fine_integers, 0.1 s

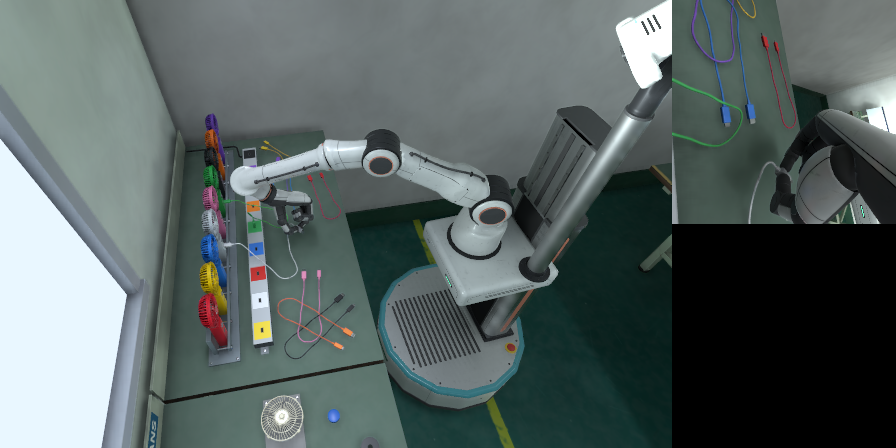R 591 -217 51, -15 42 -89, -84 -53 -11, 0, tips 24 52 154, 26 77 156, 9 62 92, -14 59 82, -30 58 74. Base. Camera 675 661 1137, -15 -62 -77, -97 24 -1
59148,-21687,5115,-24565,13165,4942,0,2406,5241,15431,2623,7744,15644,932,6246,9230,-1375,5896,8216,-3041,5840,7446,0,0,0

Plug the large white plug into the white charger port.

60209,-19926,6105,-23636,14449,4051,0,2443,5681,15230,2710,7268,15389,932,6346,8929,-1475,6096,8016,-3074,5889,7330,0,5,3
